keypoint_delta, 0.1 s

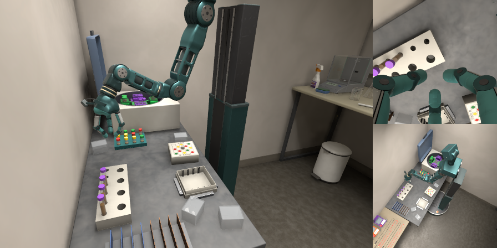R -300 389 734, 0 100 0, 63 0 78, 27, tips 0 -22 152, 19 11 152, -19 11 152. Base. Camera 610, 1 42 91, 100 -3 0

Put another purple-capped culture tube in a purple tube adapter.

R497512439499500492499501503t500500500i500500500m500500500 B500500500
